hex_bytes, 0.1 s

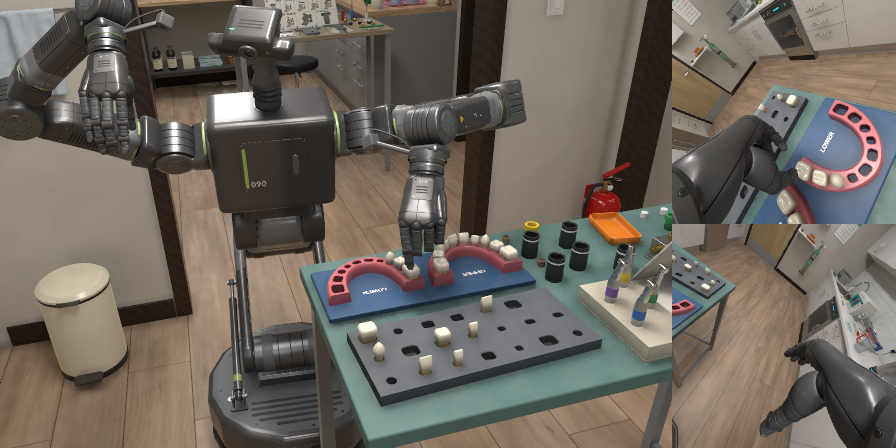R -374 330 972, 0 100 0, 15 0 -99, 96, tips 15 -12 123, 21 106 124, 4 106 125, -13 107 122, -28 104 102. L 111 529 872, 1 100 3, 23 -4 97, 18, tips 15 -24 125, 15 -70 125, 6 -44 73, -10 -41 63, -21 -39 58. Base. Camera 617, -2 47 88, 100 4 0

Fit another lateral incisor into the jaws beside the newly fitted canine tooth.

7FF80580280080080000080080080080080080080080080080080080080080080072A6F17FA81E80F6EFD1C80080080080080080080080080080080480E7FA801814800800800
